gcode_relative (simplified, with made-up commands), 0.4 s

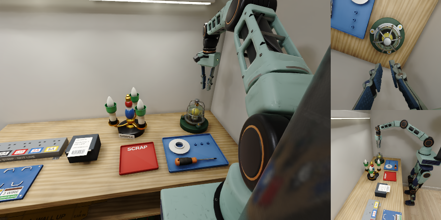R 691 -162 256, 3 -9 -100, 79 61 -3, 22. Base. Camera -87 187 580, 85 -13 -51, -14 -99 2

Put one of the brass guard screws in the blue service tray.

G91 G1 X18.8 Y-14.0 Z-79.0 A3.7 B1.4 C3.3 S21.8
